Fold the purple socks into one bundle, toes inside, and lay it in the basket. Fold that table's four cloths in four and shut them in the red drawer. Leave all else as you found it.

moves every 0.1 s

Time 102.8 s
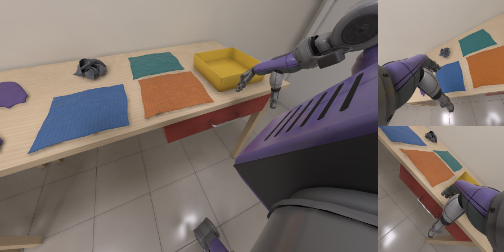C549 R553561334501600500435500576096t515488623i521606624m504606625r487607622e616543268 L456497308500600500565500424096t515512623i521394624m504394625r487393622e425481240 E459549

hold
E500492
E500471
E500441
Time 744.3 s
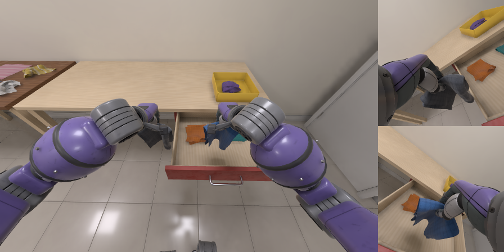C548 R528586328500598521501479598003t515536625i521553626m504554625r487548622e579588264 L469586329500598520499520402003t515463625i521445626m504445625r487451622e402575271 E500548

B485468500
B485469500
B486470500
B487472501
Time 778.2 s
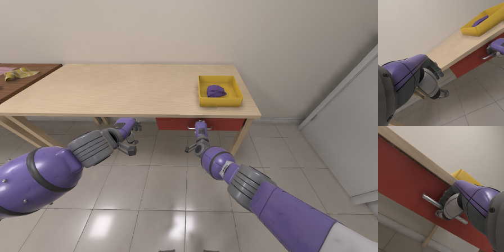C548 R514648381502570572502428570005t515535624i521558625m504553623r487557621e539589276 L446603332500595531499531405040t515481625i521425625m504426626r488425622e386571246 E500548

Rm499526508r501503500
Rm500523506r500501500
hold
Rm500521505
hold
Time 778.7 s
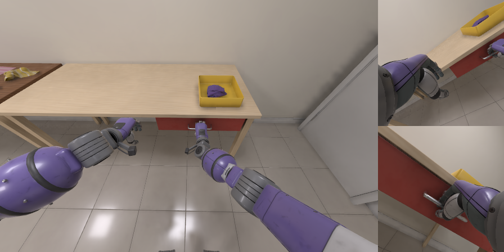C548 R515649379501570571502429570008t515535624i522559626m504558626r487559622e542590274 L446604332501595531499531405040t515481625i521425625m504426626r488425622e386571246 E500548

R498498505498498500500t500498500i499502500m500524504r500502500
R498497503497498500500m500524503
R498496502t500495500i500504500m500527502r500504500
R499495502i500504500m500526502r500504500
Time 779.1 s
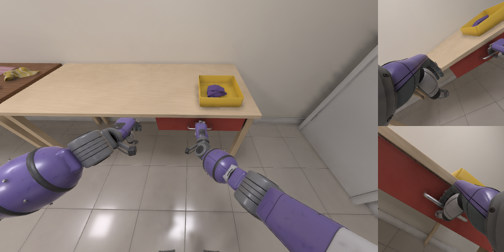C548 R514649378501572570501430572014t515533624i521561626m504562626r487562622e544592272 L446604332501595531499531405040t515481625i521425625m504426626r488425622e386571246 E500548

R499495502t500496500i500504500m500526502r500504500
R500496502t500496500i500504500m500526502r500504500
R500496503t500495500i500505500m500525501r500504500
Rm500523501r500504500
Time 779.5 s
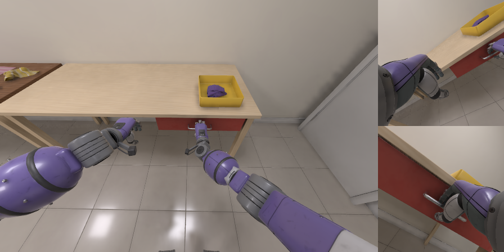C548 R514648377500572570501430572024t515528624i521565625m504570626r487566622e546593270 L446604332501595531499531405040t515481625i521425625m504426626r488425622e386571246 E500548

R500493502t500496500i500504500m500523501r500504500
R500489498
R500485492t500496500i500503500m500522500r500503500
R501482487m500516500
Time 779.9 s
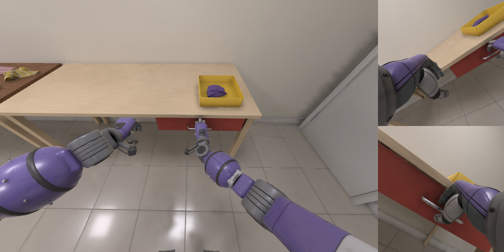C548 R514644375500572570501430572040t515523624i521571625m504585626r487571622e550596266 L446604332501595531499531405040t515481625i521425625m504426626r488425622e386571245 E500548

R502480480t500495500i500505500m500510499r500505500
R505476474m500505499
R510477468498500500500t500494500i500506500m500493500r500506500
R515476463496500500500m500486500e536505470
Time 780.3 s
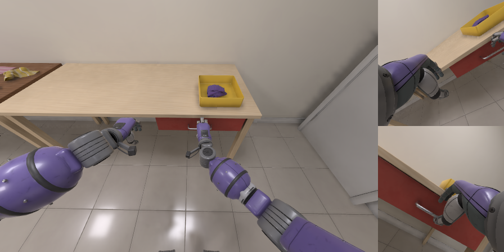C548 R515636366500572569501431572051t514519624i521575626m504594625r487576622e559601254 L446604332501595531499531405040t515481625i521425625m504426626r488425622e386571245 E500548

R520477459494500500500t501494500i500505500m500490500r500505500e541500472
R523479456492500500500m500495500e543495473
R525482456491500500500t500495500i500504500m500501500r500504500
R525485459492500499500t500497500i500503500r500503500
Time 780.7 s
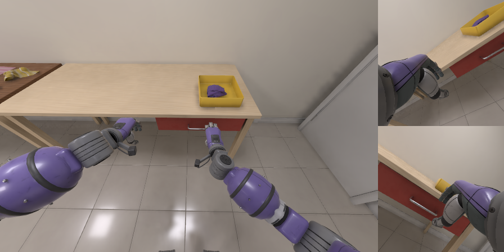C548 R524627348500579562501438579054t515513624i521581626m504582626r487581622e577599242 L446604332501595531499531405040t515481625i521425625m504426626r488425622e386571245 E500548

R523488464493500499500t500497500i500503500m500502500r500503500
R518492472494500500500
R512496482496500500500
R505499493498500500500
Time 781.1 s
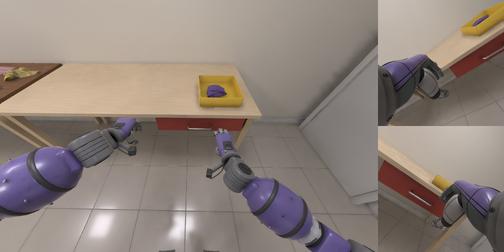C548 R532622332500584554500446584059t515509624i521584626m504584625r487584622e588595234 L446604332501595531499531405040t515481625i521425625m504426626r488425622e386571245 E500548

hold
hold
hold
hold
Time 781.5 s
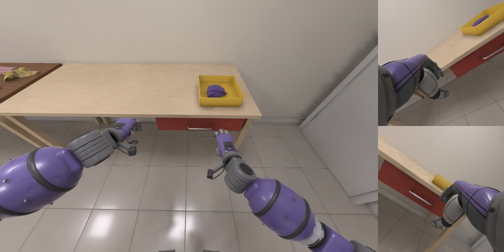C548 R533622332500585553500447585060t515509624i521584626m504584625r487584622e588595234 L446604332501595531499531405040t515481625i521425625m504426626r488425622e386571245 E500548

hold
hold
hold
hold
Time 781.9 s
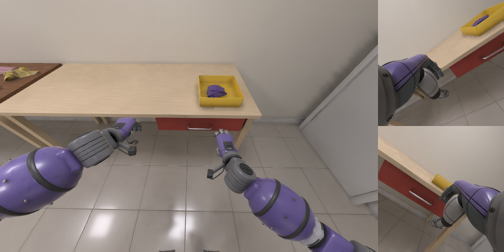C548 R533622332500585553500447585060t515509624i521584626m504584625r487584622e588595234 L446604332501595531499531405040t515481625i521425625m504426626r488425622e386571245 E500548

hold
hold
hold
hold
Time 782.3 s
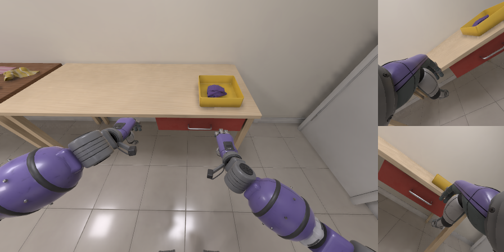C548 R533622332500585553500447585060t515509624i521584626m504584625r487584622e588595234 L446604332501595531499531405040t515481625i521425625m504426626r488425622e386571245 E500548

done
